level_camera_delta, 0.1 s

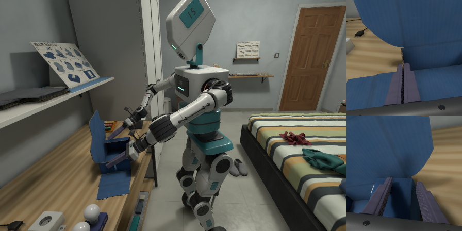R -421 520 944, -76 48 -43, -21 44 87, 52. L -358 559 721, -87 44 -22, -24 0 97, 2. Base. Camera 616, -1 37 93, 100 3 0

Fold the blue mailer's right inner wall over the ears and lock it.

R499503501501500499499 L501508502500501501498 B500500500
